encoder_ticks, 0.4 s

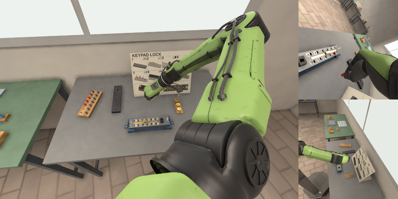R joints -49 107 100 21 39, 426 -390 143, 32 -10 -94, 32 95 1, 0, tips 15 40 124, 16 54 126, 7 44 65, -10 42 58. Torso joints 817. Base. Head -46 52. Camera 103 -54 716, 43 -45 -78, -72 -70 0
1485,3262,3190,2282,2496,0,15,40,124,16,54,126,7,44,65,-10,42,58,817,0,0,2048,1527,2635

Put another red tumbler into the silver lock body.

1488,3174,3289,2116,2583,0,17,48,122,17,46,123,7,44,64,-10,42,58,817,0,0,2048,1527,2635
